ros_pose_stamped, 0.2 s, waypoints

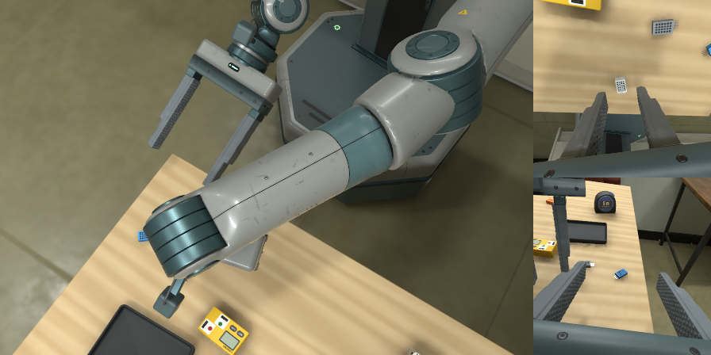R 705 19 109, 90 4 -44, 4 -100 0, 95. L 738 137 54, -32 -12 -94, 34 -94 0, 40. Camera 915 353 846, -32 -27 -91, -64 77 0
right_pose: {position: {x: 0.7052, y: 0.0195, z: 0.1086}, orientation: {x: -0.847, y: -0.016, z: -0.531, w: 0.011}}
right_gripper: {position: 0.0950}
left_pose: {position: {x: 0.7380, y: 0.1373, z: 0.0541}, orientation: {x: 0.970, y: 0.171, z: -0.172, w: 0.029}}
left_gripper: {position: 0.0400}

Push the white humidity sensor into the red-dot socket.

right_pose: {position: {x: 0.7058, y: 0.0206, z: 0.1090}, orientation: {x: -0.845, y: -0.017, z: -0.535, w: 0.011}}
left_pose: {position: {x: 0.7379, y: 0.1376, z: 0.0291}, orientation: {x: 0.968, y: 0.171, z: -0.179, w: 0.034}}
left_gripper: {position: 0.0263}
